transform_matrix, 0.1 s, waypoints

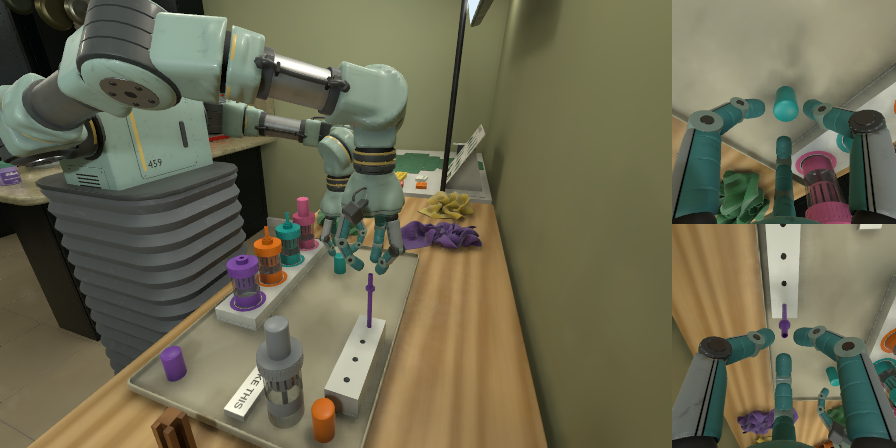R 626 -108 178, 0 0 -100, -86 51 0, 24, tips 0 -20 146, 17 10 146, -17 9 146. L 489 109 78, 0 0 -100, -30 -95 0, 45, tips 0 31 146, 27 -15 147, -26 -15 147. Base. Camera 739 -537 431, -35 85 -39, 93 37 -2
right matrix: -0.513 -0.858 0.001 0.626 -0.858 0.513 0.001 -0.108 -0.001 0.000 -1.000 0.178; gripper: 0.024; thumb: 0.000 -0.020 0.146; index: 0.017 0.010 0.146; middle: -0.017 0.009 0.146
left matrix: 0.953 -0.304 0.001 0.489 -0.304 -0.953 0.002 0.109 0.000 -0.002 -1.000 0.078; gripper: 0.045; thumb: 0.000 0.031 0.146; index: 0.027 -0.015 0.147; middle: -0.026 -0.015 0.147
base: 0.000 0.000 0.000

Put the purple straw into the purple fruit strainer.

right matrix: -0.525 -0.851 -0.003 0.626 -0.851 0.525 -0.005 -0.107 0.006 0.000 -1.000 0.154; thumb: 0.000 -0.019 0.146; index: 0.018 0.010 0.147; middle: -0.017 0.010 0.146
left matrix: 0.953 -0.304 0.001 0.489 -0.304 -0.953 0.002 0.108 0.000 -0.002 -1.000 0.078; thumb: 0.000 0.030 0.147; index: 0.026 -0.016 0.147
